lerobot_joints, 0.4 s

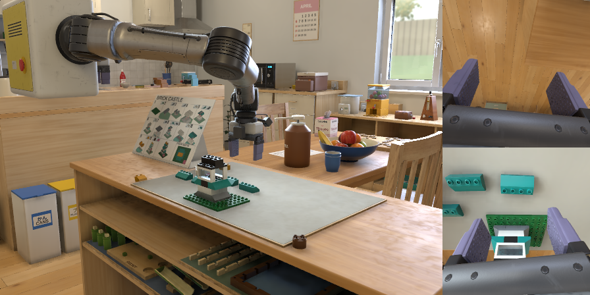R joints 80 62 -105 105 -101 68 31, 467 -360 129, -1 0 -100, 25 -97 0, 78. L joints -28 86 36 113 90 -98 21, 372 525 334, 0 0 -100, 0 -100 0, 94. Torso joints 578. Base. Camera -397 -1330 413, 61 77 -20, 78 -62 -1
{"right_j1.pos": 79.6, "right_j2.pos": 62.1, "right_j3.pos": -105.5, "right_j4.pos": 104.7, "right_j5.pos": -101.4, "right_j6.pos": 67.9, "right_j7.pos": 30.8, "right_grip.pos": 83, "left_j1.pos": -28.4, "left_j2.pos": 86.4, "left_j3.pos": 36.1, "left_j4.pos": 112.5, "left_j5.pos": 90.0, "left_j6.pos": -98.3, "left_j7.pos": 20.6, "left_grip.pos": 100, "t1.pos": 578.1, "forward.pos": 0.0, "left.pos": 0.0, "turn_left.pos": 0.0}

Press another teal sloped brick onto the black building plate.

{"right_j1.pos": 73.1, "right_j2.pos": 56.1, "right_j3.pos": -106.9, "right_j4.pos": 94.0, "right_j5.pos": -103.3, "right_j6.pos": 60.3, "right_j7.pos": 41.0, "right_grip.pos": 83, "left_j1.pos": -28.5, "left_j2.pos": 86.4, "left_j3.pos": 36.0, "left_j4.pos": 112.5, "left_j5.pos": 89.9, "left_j6.pos": -98.1, "left_j7.pos": 20.6, "left_grip.pos": 100, "t1.pos": 579.4, "forward.pos": 0.0, "left.pos": 0.0, "turn_left.pos": 0.0}
